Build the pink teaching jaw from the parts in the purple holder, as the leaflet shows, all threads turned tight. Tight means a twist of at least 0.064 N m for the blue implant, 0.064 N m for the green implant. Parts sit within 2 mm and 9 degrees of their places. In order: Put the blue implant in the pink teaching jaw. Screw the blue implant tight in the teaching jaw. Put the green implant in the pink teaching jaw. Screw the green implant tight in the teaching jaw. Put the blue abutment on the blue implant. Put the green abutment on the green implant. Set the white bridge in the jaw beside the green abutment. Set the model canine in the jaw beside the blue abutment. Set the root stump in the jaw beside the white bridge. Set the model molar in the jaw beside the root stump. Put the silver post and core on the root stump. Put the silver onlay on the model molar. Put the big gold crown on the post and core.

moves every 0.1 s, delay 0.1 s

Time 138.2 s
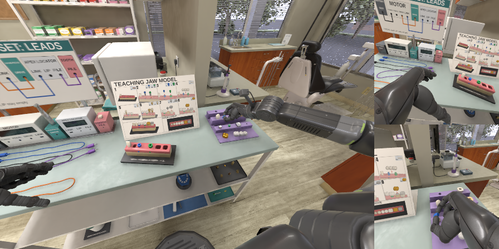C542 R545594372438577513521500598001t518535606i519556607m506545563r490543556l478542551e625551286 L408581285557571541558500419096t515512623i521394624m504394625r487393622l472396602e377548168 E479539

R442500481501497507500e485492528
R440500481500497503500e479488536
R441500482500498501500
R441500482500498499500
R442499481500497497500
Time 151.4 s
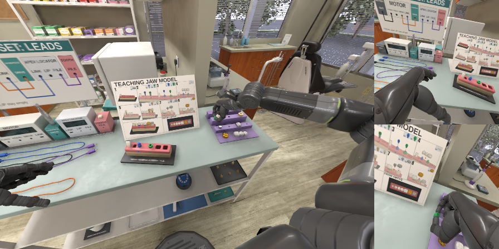C542 R534594369468595495486500599003t518534606i518558608m507545563r490542556l478542551e616543300 L408581285557571541558500419096t515512623i521394624m504394625r487393622l472396602e377548168 E479539

R449501477498504517500
R447500477499504513500e483497519
R445499477500504503500e470488530
R444499477500504495500e457483538
R443498477501504487500e440478544
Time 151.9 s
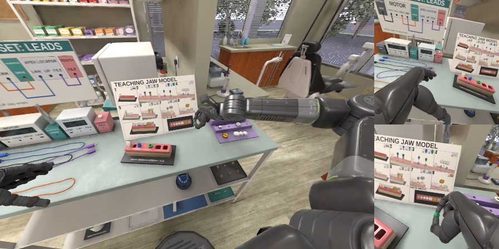C542 R507594357451587497493500600003t518534606i518558608m507545563r490542556l478542551e609542308 L408581285557571541558500419096t515512623i521394624m504394625r487393622l472396602e377549168 E479539

R444499478501504482500e425473543
R444497478501504480500e415470537
R445499478500504480500e408470527
R445499478500504480500
R446499478500504480500
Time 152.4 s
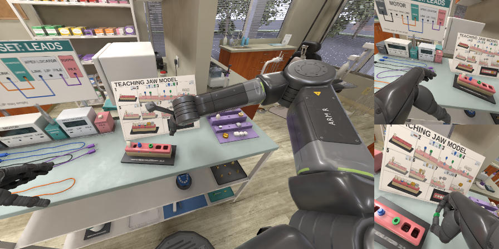C542 R482594347479598500500500600003t518534606i518558608m507545563r490542556l478542551e574529326 L408581285557571541558500419096t515512623i521394624m504394625r487393622l472396602e378548168 E479539

R452501479500503484500
R461505482499502489500e435496495
R473512488500502494500
R483519492
R492523496
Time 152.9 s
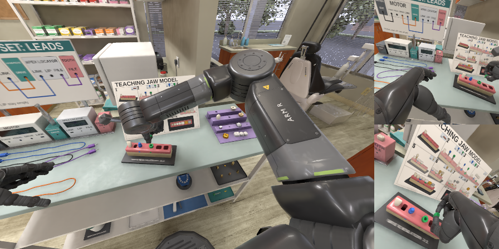C542 R463597338500600500505500600003t518534606i518558608m507545563r490542556l478542551e539525327 L408581285557571541558500419096t515512623i521394624m504394625r487393622l472396602e378548168 E479539

R498521499
R500513500
hold
hold
hold
hold
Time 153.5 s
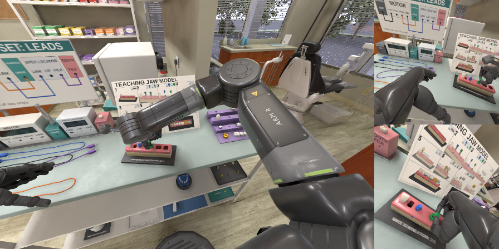C542 R461604338500600500505500600003t518534606i518558608m507545563r490542556l478542551e534530327 L408581285557571541558500419096t515512623i521394624m504394625r487393622l472396602e378548168 E479539

Rt500504499i501493496r500501500
hold
R502499501
hold
R502499500
hold
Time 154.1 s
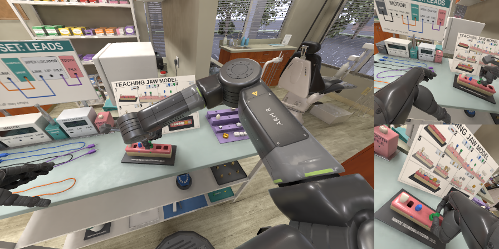C542 R462604338500600500505500600003t517534606i518557607m507545563r490543556l478542551e535530327 L408581285557571541558500419096t515512623i521394624m504394625r487393622l472396602e378548168 E479539

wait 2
R501500501501500499500
R502501501503500499500
R501503501
R501504500
R501505500
